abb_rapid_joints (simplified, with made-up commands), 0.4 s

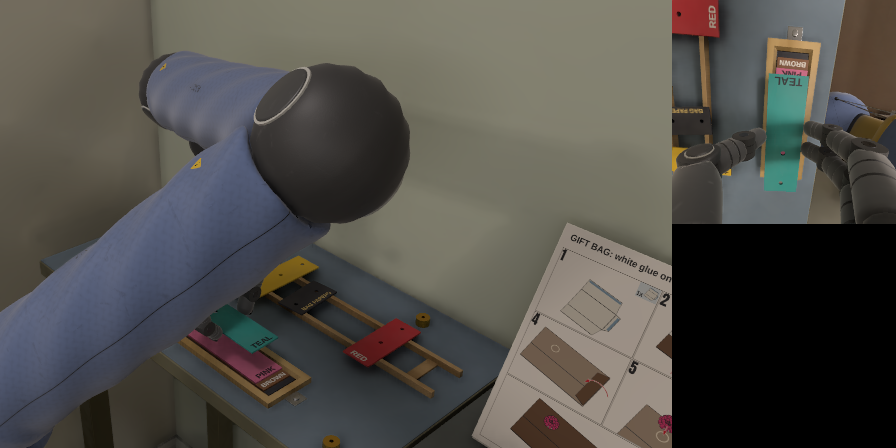R joints 140 30 -106 132 -69 38 -4, 502 -69 65, 1 -1 -100, -96 -29 0, 46, tips 0 -35 176, 15 35 178, -15 34 178. Torso joints 386. Base. Camera 90 -1007 775, 46 74 -48, 86 -51 4
MoveAbsJ [140.1,30.2,-106.5,132.0,-68.6,37.7,-4.3], v10, fine, tool0;
g_MoveTo 46.4;
Set_thumb [0.0,-34.7,176.5];
Set_index [15.2,34.5,178.0];
Set_middle [-15.2,33.9,178.2];
Set_torso [385.7];
Set_base [0.0,0.0,0.0];

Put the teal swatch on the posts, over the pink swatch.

MoveAbsJ [139.5,30.0,-106.1,132.7,-68.1,37.2,-1.3], v30, fine, tool0;
g_MoveTo 44.3;
Set_thumb [0.0,-34.1,176.7];
Set_index [15.2,33.9,178.8];
Set_middle [-15.2,33.1,178.3];
